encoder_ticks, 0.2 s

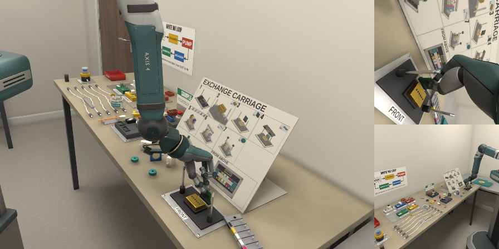R joints 77 68 106 -44 -42, 172 -539 52, -32 -39 -86, 71 -70 5, 0, tips 17 36 124, 17 48 125, 6 45 65. Torso joints 836. Base. Camera -480 -528 541, 90 8 -42, 12 -99 7
2925,2827,3260,1551,1570,0,17,36,124,17,48,125,6,45,65,836,0,0,2048

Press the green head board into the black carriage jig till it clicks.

2924,2828,3259,1551,1570,0,18,44,121,17,45,123,6,45,65,836,0,0,2048
